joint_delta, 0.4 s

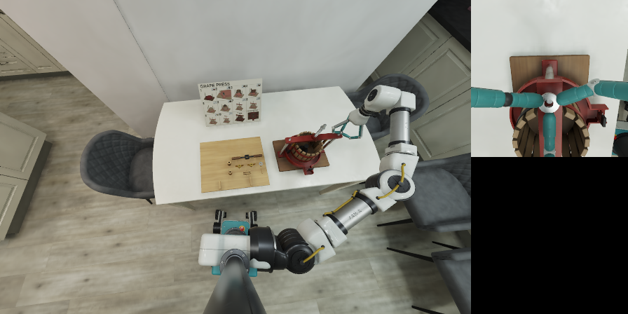R joints 120 59 -113 47 -80 97 9, 619 -571 992, 0 0 -100, -93 38 0, 18, tips 0 -15 166, 14 7 168, -13 8 167. Torso joints 270. Base. Camera 129 -9 1770, 39 2 -92, 4 -100 -1

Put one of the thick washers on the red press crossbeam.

R499505500511499496507485t500502499i498498499m502499499 B500500500
